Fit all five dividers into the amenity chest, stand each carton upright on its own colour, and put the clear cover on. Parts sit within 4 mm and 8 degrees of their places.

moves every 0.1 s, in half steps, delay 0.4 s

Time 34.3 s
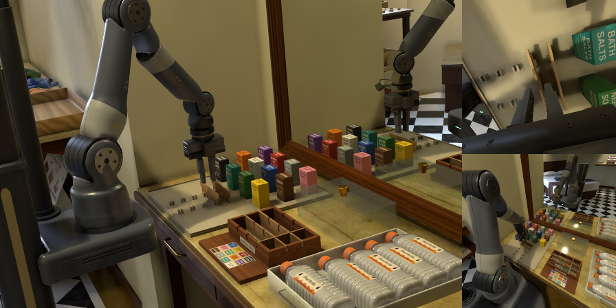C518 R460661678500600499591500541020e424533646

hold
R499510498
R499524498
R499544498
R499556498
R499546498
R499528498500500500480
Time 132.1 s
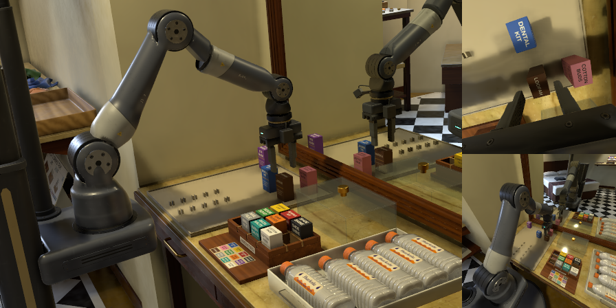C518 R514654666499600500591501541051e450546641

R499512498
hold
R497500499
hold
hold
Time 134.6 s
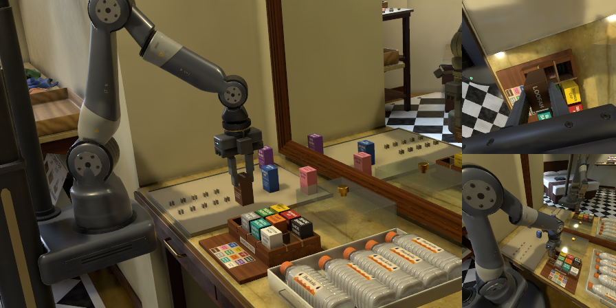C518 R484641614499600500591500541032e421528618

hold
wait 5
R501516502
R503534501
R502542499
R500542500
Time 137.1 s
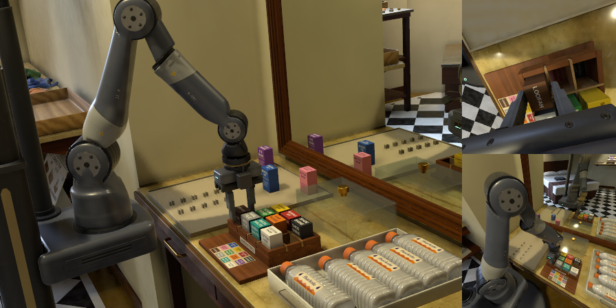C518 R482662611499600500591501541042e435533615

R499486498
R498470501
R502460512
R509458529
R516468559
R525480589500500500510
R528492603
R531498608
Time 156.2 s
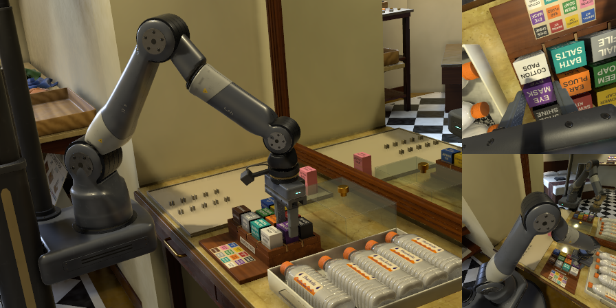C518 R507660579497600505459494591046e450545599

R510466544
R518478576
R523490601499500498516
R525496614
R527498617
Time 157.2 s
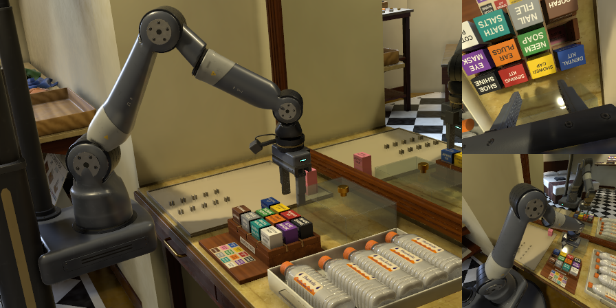C518 R515651610498600503459496591062e449542613

R528500615
R528498615499500498500
R526500616
R524502608
R522504600
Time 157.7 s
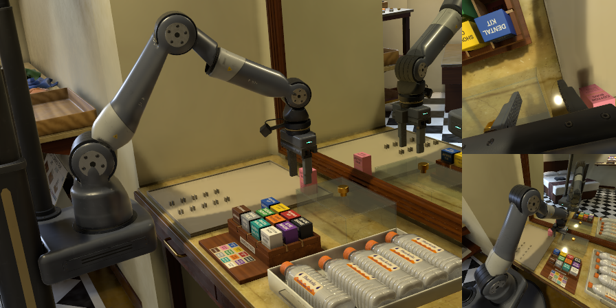C518 R524652642498600501459499591062e454546628

R515504569
R509506543
R504502516499500498500
R500500504
hold
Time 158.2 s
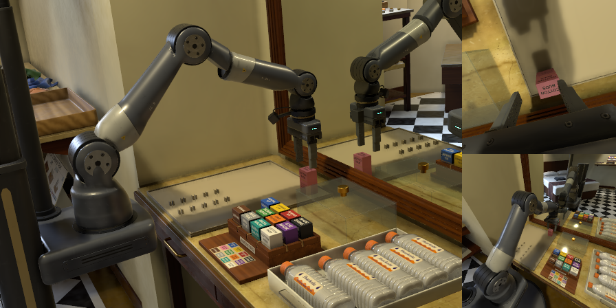C518 R531652671499600500459500591062e460556643

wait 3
R498498496
R500498496
hold
R499498498
hold
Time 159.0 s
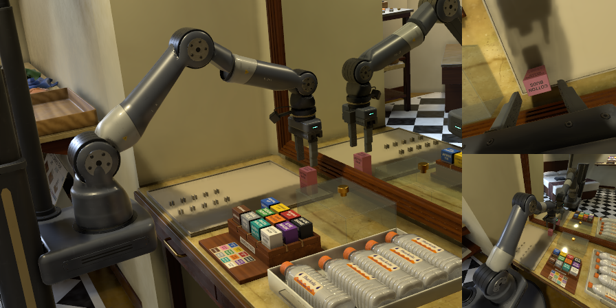C518 R532653674500600499459501591062e461559646

hold
R498514496
R495530496
R496536497
R499530498500498500476
R499518498
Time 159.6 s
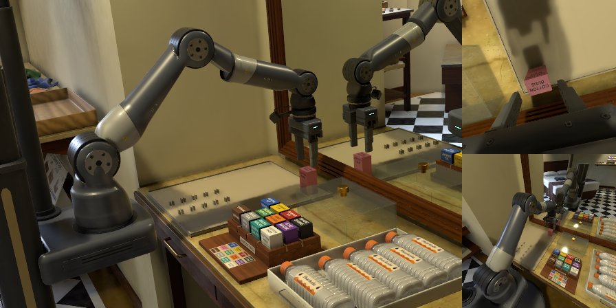C518 R532653674500600499459501591062e461558646

R499506498502500499500
hold
hold
hold
R499496498
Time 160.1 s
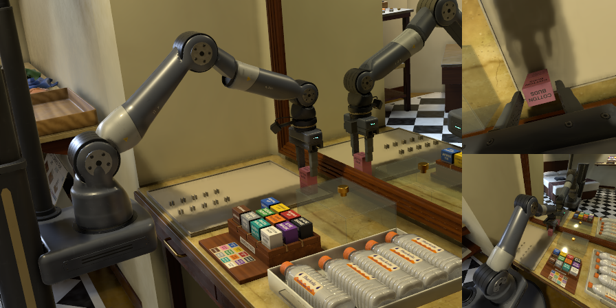C518 R532661674499600499459501591051e463561647

R499484498
R496466497
R493440490
R486418478
R467418452498500501500
R449432426
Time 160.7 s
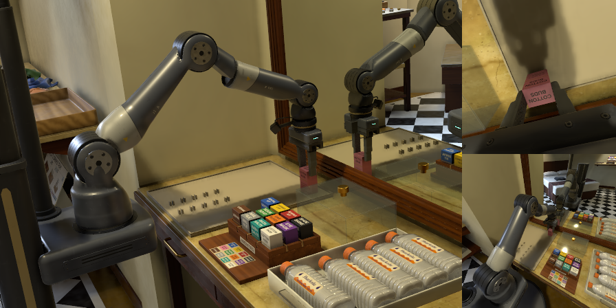C518 R532660673500600500459500591042e463561647

R436456407497500499500
R432476398
R428490396497500499500
R427496394496500500500
R430498395496500500500
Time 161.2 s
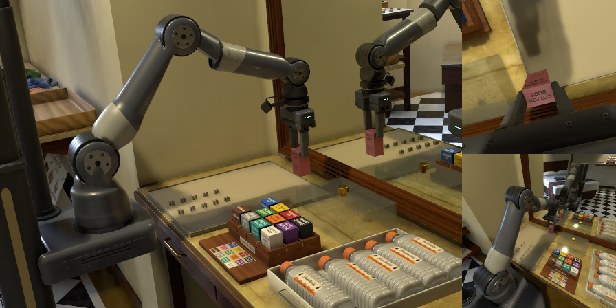C518 R525642664500600499459501591042e452547639

R431500397497500499500
R433502400497500499500
R437502409
R455504433497500499500
R472506461
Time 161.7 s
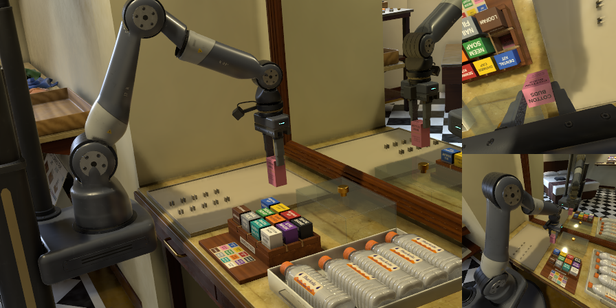C518 R505639636501600497459503591042e435533626

R488506482
hold
hold
R500498500
hold
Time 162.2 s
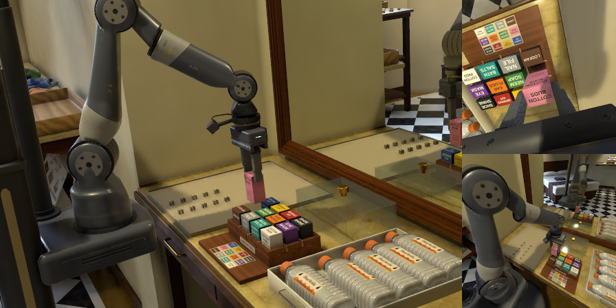C518 R491640616502600496459505591042e424528619

hold
R500500500
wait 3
R500516500498500501500
R503532501
R503540501
R500542500
R497540499
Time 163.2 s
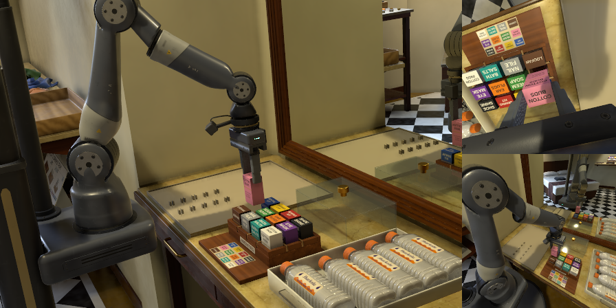C518 R491640616502600495459505591042e424528619

R498536501
R500534500
R500534500
R499528498
R499520498
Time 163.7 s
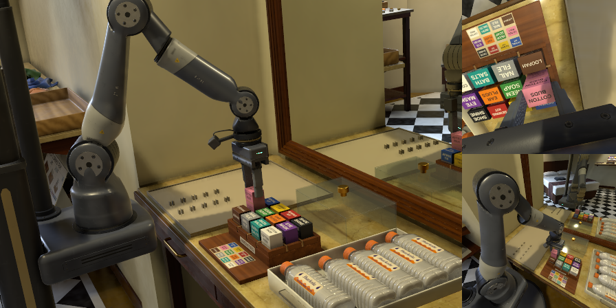C518 R491650616501600495459505591042e431531619

R499512498
R499508498499500498510
R500502500499500498504
R500498500500500500500
hold
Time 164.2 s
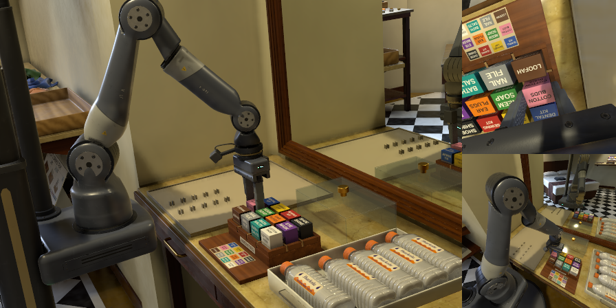C518 R491659616501600495459505591042e437534619

hold
hold
hold
hold
R500486500
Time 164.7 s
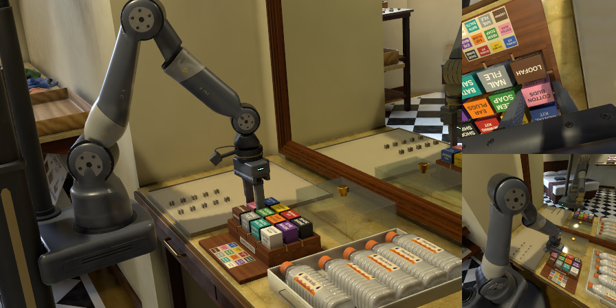C518 R491660616501600494459506591046e438535619

R503470501
R522454502
R547448502
R577456504501500502500
R597472507504500503500
R609486507
R613492507504500500500
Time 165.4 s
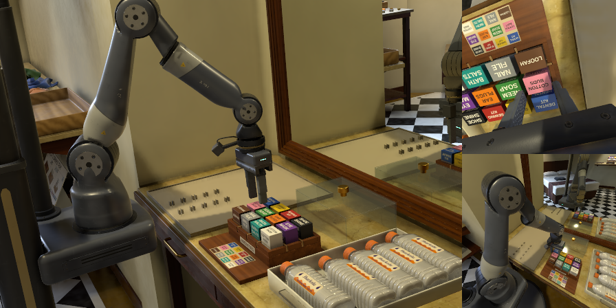C518 R494652616502600494459506591046e435533619

R611498508504500500500
R610500506504500500500
R603500506503500501500
R594498506503500501500
R566498505
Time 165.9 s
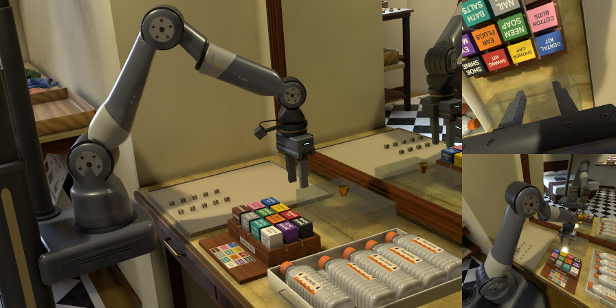C518 R522646617500600497459502591046e449541619

R539498501
R519498501501500497500
hold
R500496500
hold
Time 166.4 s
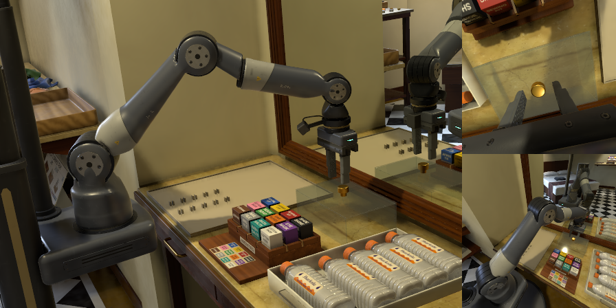C518 R546647618498600500459500591046e466558619

R499498498
R499506498
R499516498
R497530499
R497536499
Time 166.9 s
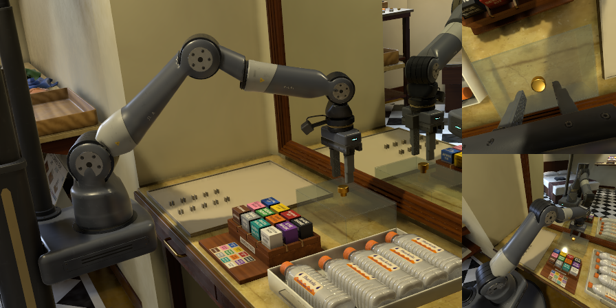C518 R547647619499600500459500591046e468560619

R498532501
R498520501500500500460
R500508500500500500460
R499504498500500500460
R497500499500500500465
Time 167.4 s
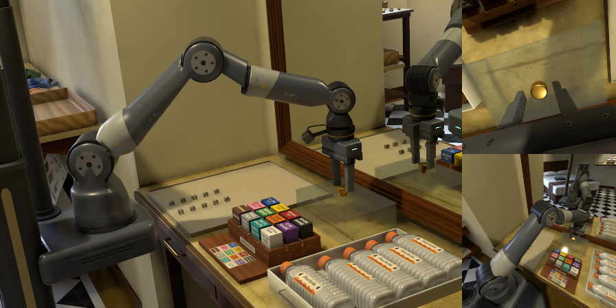C518 R547654618499600500459500591046e469562619

R497500499
hold
R497498499
R497484499
R497464499
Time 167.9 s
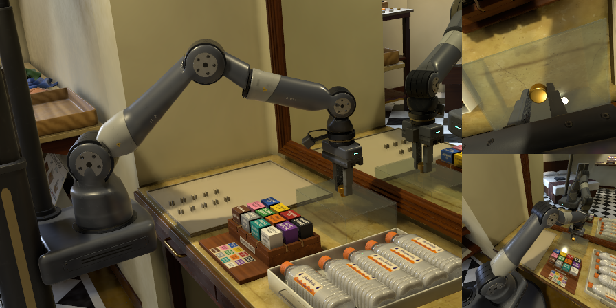C518 R548656619499600500459500591027e470563619

R500428500
R494402497
R473400487
R446416475
R413446461
R391474450
R383490447
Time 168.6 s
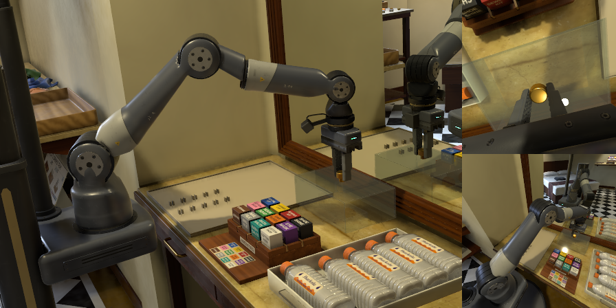C518 R547643618499600500459500591027e467559619

R383496447500500500500
R388498449
R394500450
R424502464
R452504478
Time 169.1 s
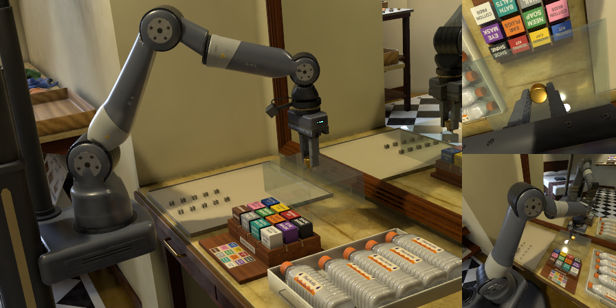C518 R523631608499600500459500591027e446539615

R479502491
hold
hold
hold
hold
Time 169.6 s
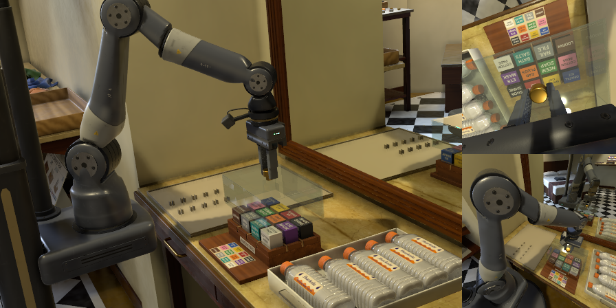C518 R500632598500600500459500591027e429531612

R500514500
R501530502
R501538502
R498536501
R497534499
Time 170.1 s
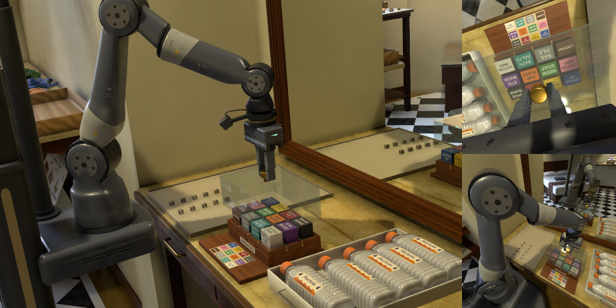C518 R499633597499600500459500591027e429530612

R497532499
R500530500
R500530500
R498530501
R498524501
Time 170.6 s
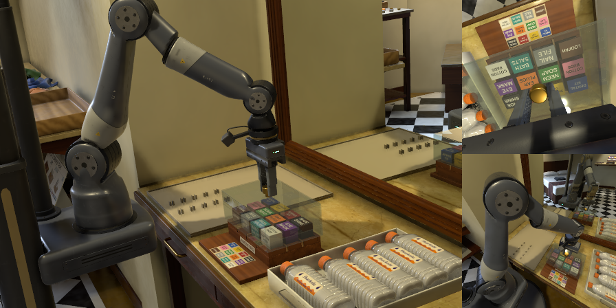C518 R499643597499600500459500591027e434533611

R498516501
R499510498
hold
hold
R497500499500500500540
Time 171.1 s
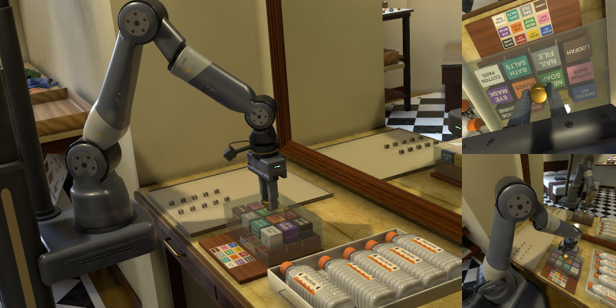C518 R499652598499600500459500591027e439535610

R498498501500500500540
R500498500500500500540
R500496500500500500539
R497486499
R497470499
